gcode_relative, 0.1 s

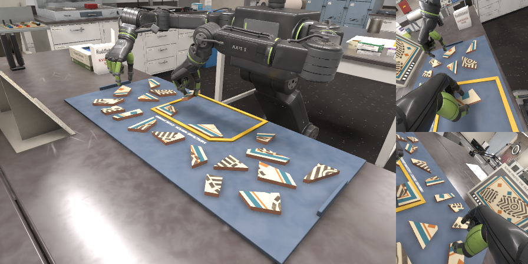R 562 -215 84, 0 1 -100, 87 49 1, 31, tips 15 15 125, 14 79 125, 6 44 74, -10 40 66, -21 38 59. L 423 -10 69, -25 1 -97, -44 89 12, 12, tips 15 -28 124, 15 -66 125, 7 -45 64, -10 -43 57, -22 -42 52. Base. Camera 951 663 399, -56 -66 -49, -77 63 2

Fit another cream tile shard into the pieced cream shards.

T1 G91 G1 X0.0 Y0.0 Z0.0 A0.0 B0.0 C0.0 S31.4
T2 G91 G1 X8.6 Y18.4 Z0.5 A0.8 B0.4 C-9.1 S0.0
